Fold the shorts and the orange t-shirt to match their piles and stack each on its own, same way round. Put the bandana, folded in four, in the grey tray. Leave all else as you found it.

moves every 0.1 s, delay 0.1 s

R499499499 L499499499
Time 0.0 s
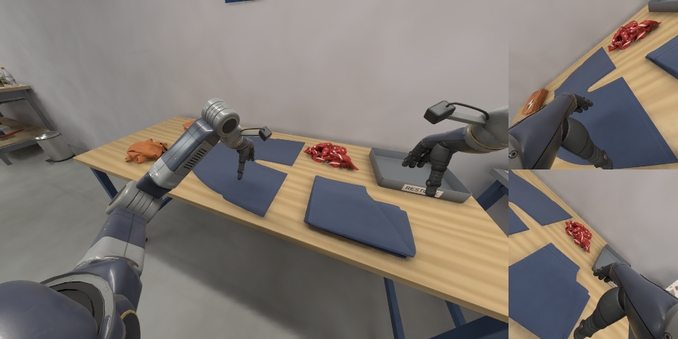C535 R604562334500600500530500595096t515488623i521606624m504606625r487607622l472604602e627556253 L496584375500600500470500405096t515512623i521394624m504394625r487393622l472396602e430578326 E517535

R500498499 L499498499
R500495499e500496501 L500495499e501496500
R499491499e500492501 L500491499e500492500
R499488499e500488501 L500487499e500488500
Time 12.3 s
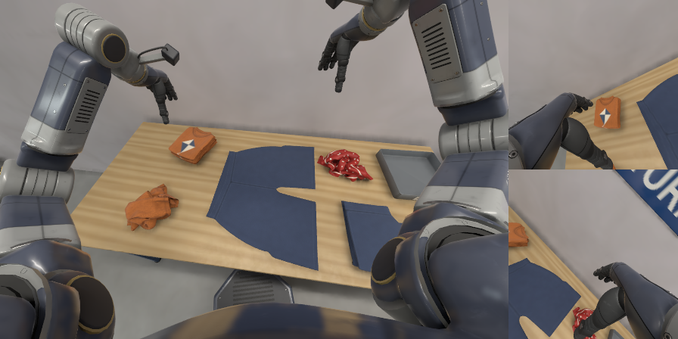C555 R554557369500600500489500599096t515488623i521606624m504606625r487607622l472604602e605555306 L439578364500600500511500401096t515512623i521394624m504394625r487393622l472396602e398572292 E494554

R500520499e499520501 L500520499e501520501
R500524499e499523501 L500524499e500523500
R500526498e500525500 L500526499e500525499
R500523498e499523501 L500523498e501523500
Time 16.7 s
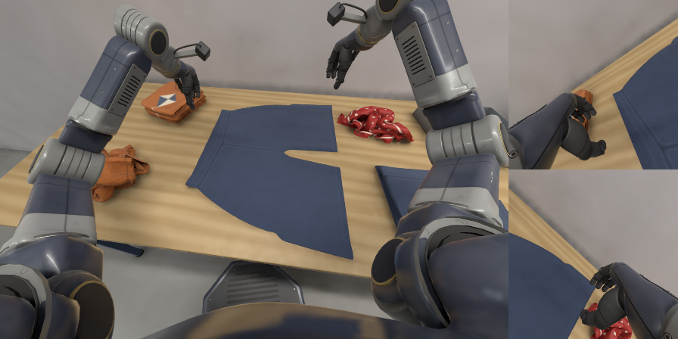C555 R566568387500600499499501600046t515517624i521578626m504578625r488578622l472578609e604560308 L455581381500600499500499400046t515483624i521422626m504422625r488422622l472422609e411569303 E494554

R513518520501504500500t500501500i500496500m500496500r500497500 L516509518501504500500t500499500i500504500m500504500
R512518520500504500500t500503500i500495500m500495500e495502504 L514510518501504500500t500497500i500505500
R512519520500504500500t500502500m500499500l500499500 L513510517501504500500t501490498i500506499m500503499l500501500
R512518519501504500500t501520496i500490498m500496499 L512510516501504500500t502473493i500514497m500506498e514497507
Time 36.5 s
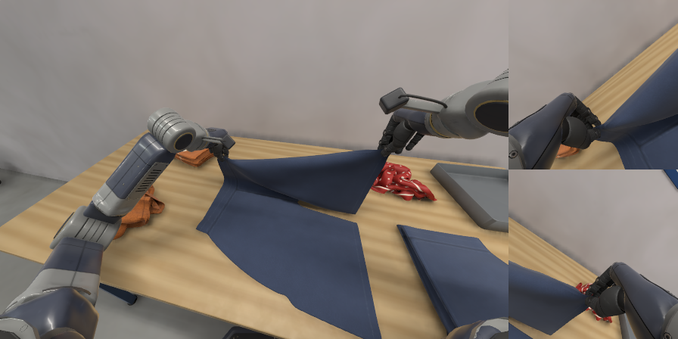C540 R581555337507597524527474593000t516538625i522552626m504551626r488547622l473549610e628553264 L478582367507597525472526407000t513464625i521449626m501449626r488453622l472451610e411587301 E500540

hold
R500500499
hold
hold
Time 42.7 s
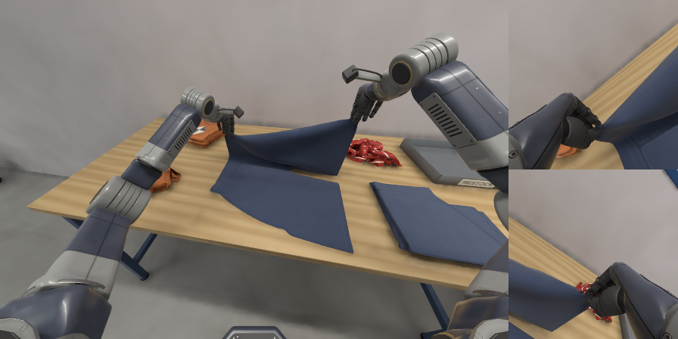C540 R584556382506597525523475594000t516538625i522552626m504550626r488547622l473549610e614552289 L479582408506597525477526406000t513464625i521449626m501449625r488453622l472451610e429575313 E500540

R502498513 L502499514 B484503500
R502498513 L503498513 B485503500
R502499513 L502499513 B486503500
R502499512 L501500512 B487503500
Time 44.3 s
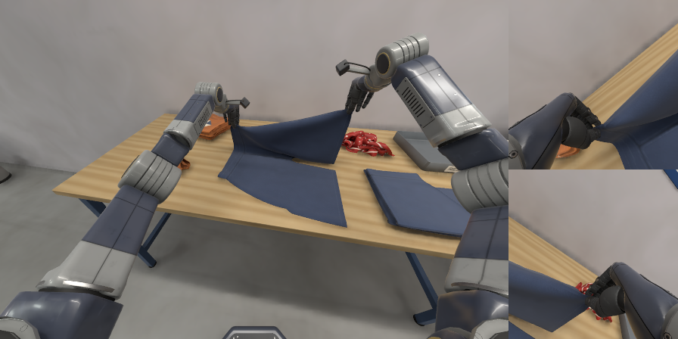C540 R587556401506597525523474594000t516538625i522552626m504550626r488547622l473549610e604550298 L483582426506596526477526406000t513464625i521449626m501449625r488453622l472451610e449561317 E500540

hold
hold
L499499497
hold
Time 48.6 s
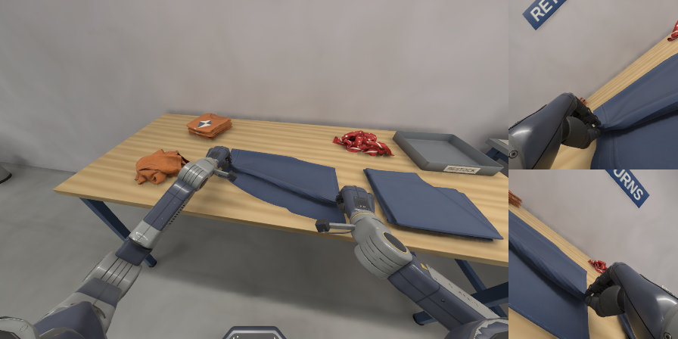C540 R573609340514582555520443580000t516539624i522552626m504550626r488547622l473549610e621601242 L476610393514582556480557421000t512463624i521449626m501448626r488453622l472451610e419614287 E500540

hold
hold
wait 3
R499500497 L499500498
R499502495 L499501496
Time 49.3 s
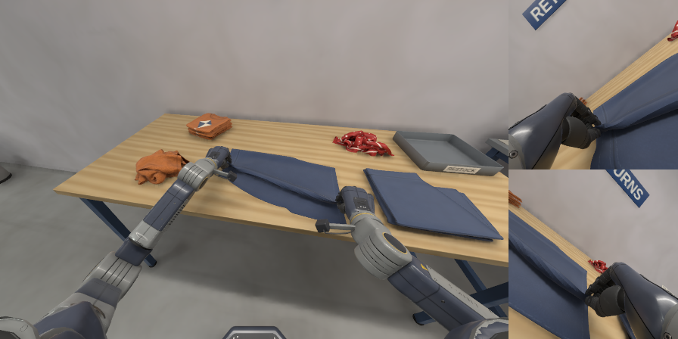C540 R573609340514582555520443580000t516539624i522552626m504550626r488547622l473549610e621601242 L476610393514582556480557420000t512463624i521449626m501448626r488453622l472451610e419614287 E500540

R498504493499500500500 L498503494499500500500
R498506492 L498504493
R498507491499500501500 L498505493498500500500
R498506492498500501500 L498505493
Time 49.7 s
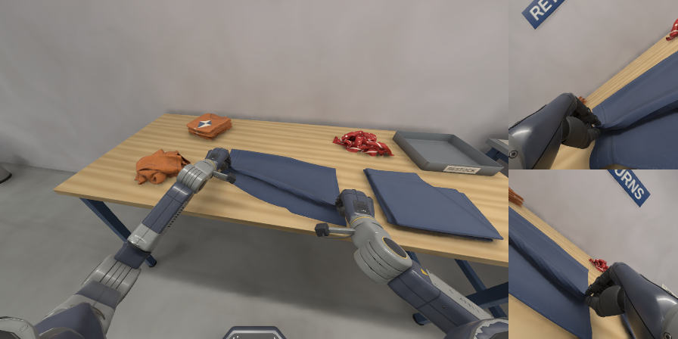C540 R573611338514583555520444580000t516539624i522552626m504550626r488547622l473549610e620602240 L475612391514582555480557420000t512463624i521448626m501448626r488453622l472451610e419616285 E500540

R498504493 L498503494499500500500
R498503495 L498502495
R499502497
hold
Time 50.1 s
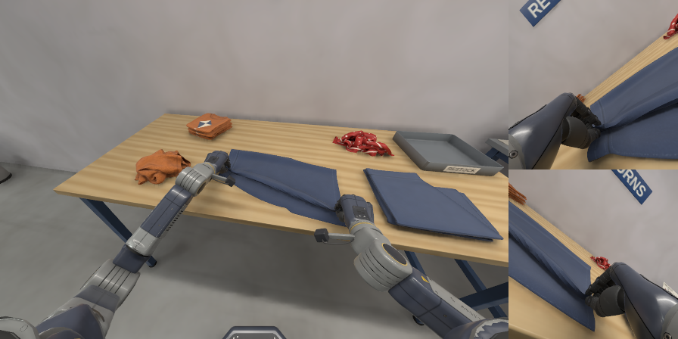C540 R572613335513584553520445581000t516539624i522552626m504551626r488547622l473549610e620602237 L475614389514584553480555419000t512463624i521448626m501448626r488453622l472451610e419617283 E500540

hold
R500499498t505541477i496473486 Lt508459478
R500499497t503530485i498482491m501494495r499505500l499504500 L499499498t506470485i498517492m503507495r499495500l499495500
R500499497t500506496i499500498m500507499r500510500l498512501 L499498497t504492496i499497499m503494499r500490500l499486501
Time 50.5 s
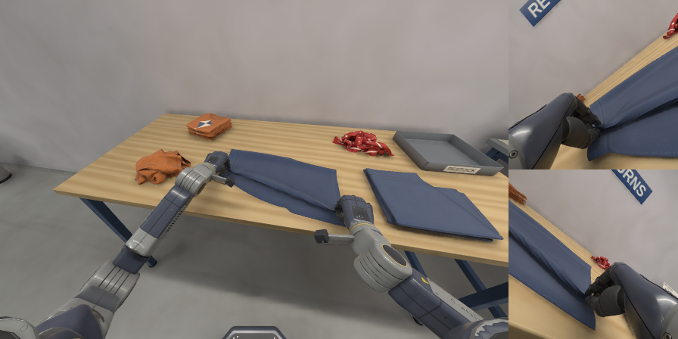C540 R572614335513584553521445581000t516539624i522553626m504550626r487547622l473550610e620602237 L475614389514584553480555419000t512463624i521448626m501448626r487453622l472451610e419617283 E500540

R499498497t499489500i500513500m501511499r499518500l499519501 L499498496t503509500i499492499m502487500r499479502l500480501
R499498497t499485501i501514499m501514500r500513500l500513500 Lt503513501i500483500m502486500r500484500l501485500
R499498497t499484501i500513499m500513500r501509499l501505499 L500499497t502514501i500486499m501489500r501492499l501493499
R499499497t500494500i500505499m500506500r501505500l501504499 L500498497t500506500i501493499m500496500r501498499l501498499
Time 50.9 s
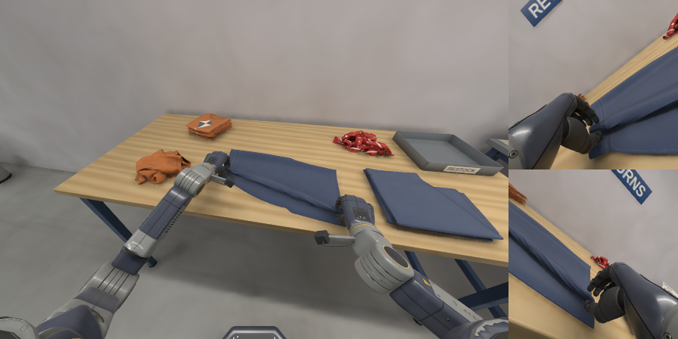C540 R572613334513584553521445581021t515529624i521566626m504564625r487564622l472567610e620602236 L474613388513584553480555419022t515471624i521435626m504434625r487433622l472431610e418617283 E500540

R499499497i499500500l501503499 Lt500501500
R499498497i500498500 L499499498t500499500i500502500m500501500r500499500
L499499497t500499500m500501500
hold
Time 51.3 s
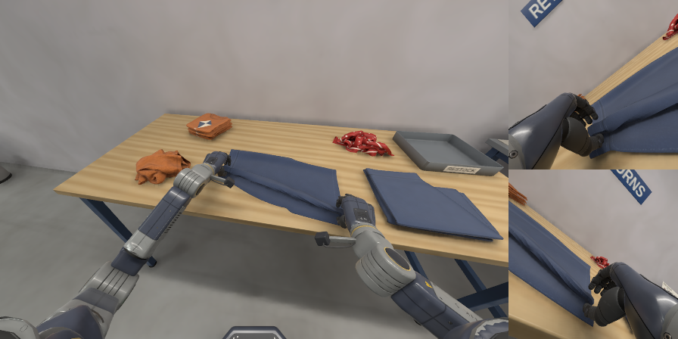C540 R572613333513584553520445581027t515526624i521568625m504568625r488568622l473570609e620602236 L474613387514584553480555419027t515474624i521432625m504432625r488432622l472430610e418617282 E500540

hold
hold
R499492501498500500500 L500492499498500501500
R499485504495500501500e507493524 L501484500495500502500
R498480507493500502500e508488536 L503479501493500502500
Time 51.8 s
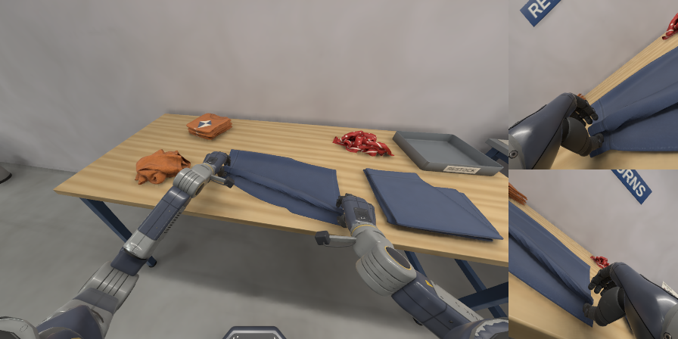C540 R572611334513584552521446582027t515526624i521567625m504568625r488568622l473570609e620602238 L474612387513584552480554418026t515474624i521433625m504433625r488432622l473430610e418617283 E500540

R497479511492500502500e505486543 L505479501491500502500
R495484514492501502500e501486545 L507484501491501502500
R494490515492502502500 L508490501492503502500
R493494517492503502500 L510494502493503502500
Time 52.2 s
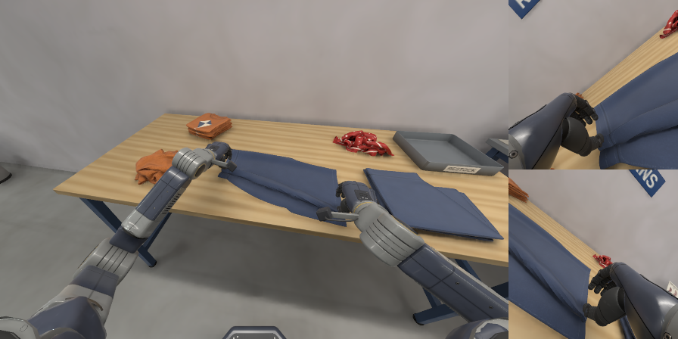C540 R570604338511590542523457587027t515526624i521567625m504568625r488568622l473570609e622596254 L476604387510590541478543412026t515474624i521433625m504433625r488432622l473430610e417607293 E500540

R493495519493503502500 L513494504493503502500
R492496522493503502500 L515496506493503503500e509479519
R492497524493503502500 L518497507493503503500e512479519
R490497526493503503500 L521497509493503502500e517480519
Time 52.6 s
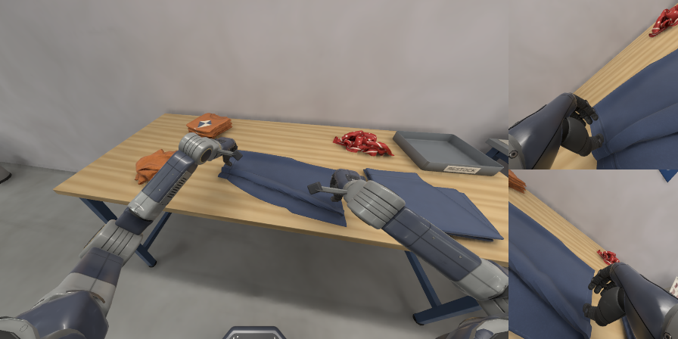C540 R567602346509595530528468591027t515526624i521567625m504568625r488568622l473570609e619591271 L482602389509595530472532409026t515474624i521433625m504433625r488432622l473430609e420598301 E500540

R490497528494503503500 L523497510493503502500e521480519
R489497530494503502500 L525497511493503502500e524479518
R489498531493503502500 L526498511493503502500
R491498526495502502500 L522498509495502502500
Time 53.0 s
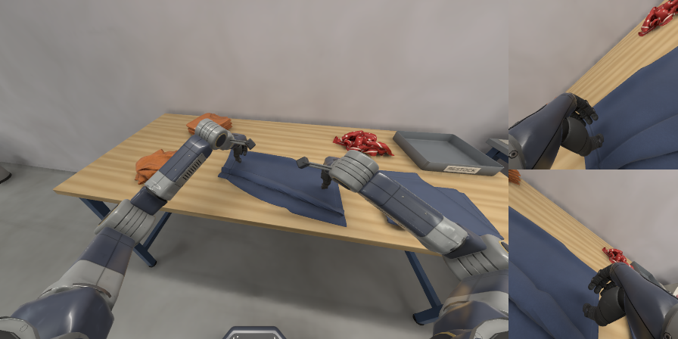C540 R563601358507598519533479592027t515526624i521567625m504568625r488568622l473570609e613586285 L492602393507598519467520408026t515474624i521433625m504433625r488432622l473430609e429589309 E500540

R493499519497502501500 L516498506497501501500
R496498509 L509498503
R498499502500500500500 L502499500500500500500
hold
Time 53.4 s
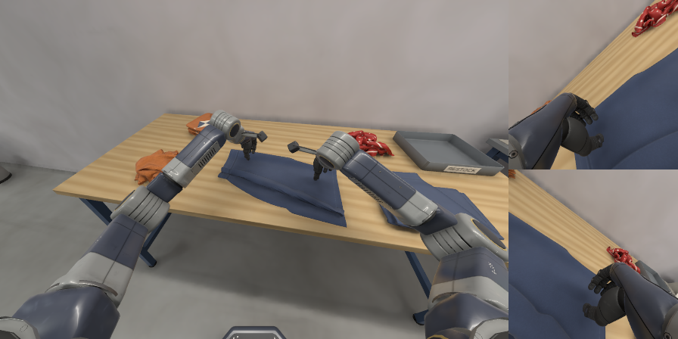C540 R560601367505599513536486592027t515526624i521567625m504568625r488568622l473570609e607583293 L499601396505599513464514408026t515474624i521433625m504433625r488432622l473430609e437584313 E500540

L499499499
L500500499
R499503498 L501504498
R498508498e500503499 L501508497
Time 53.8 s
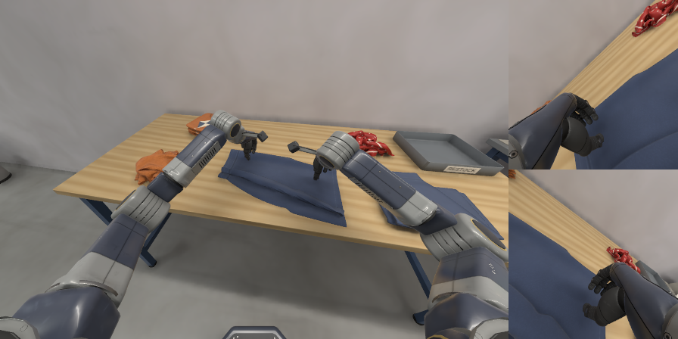C540 R560602367505599513536486592027t515526624i521567625m504568625r488568622l473570609e608583293 L499602396505599513465514408026t515474624i521433625m504433625r488432622l473430609e437584313 E500540

R498513498e500505498 L502513496
R497517498e500507497 L503517495
R497519497 L504519494
R497518497 L504518494
